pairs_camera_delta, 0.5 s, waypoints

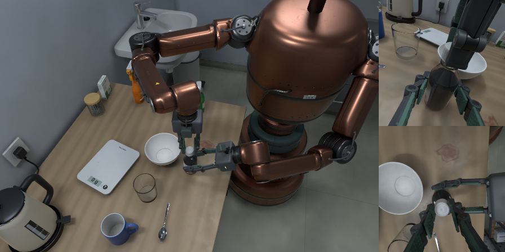R 1 82 963, 4 64 77, 100 4 -8, 31. L 4 139 1030, -86 19 46, 17 -76 63, 52. Camera 938, -4 -64 -76

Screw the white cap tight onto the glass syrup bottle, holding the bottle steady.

R: position x=+0 y=+3 z=+3 rotation rx=+2.7 ry=+40.8 rz=+48.6 grip=-11 | L: position x=+0 y=+0 z=+0 rotation rx=-0.1 ry=+0.2 rz=-0.1 grip=-12
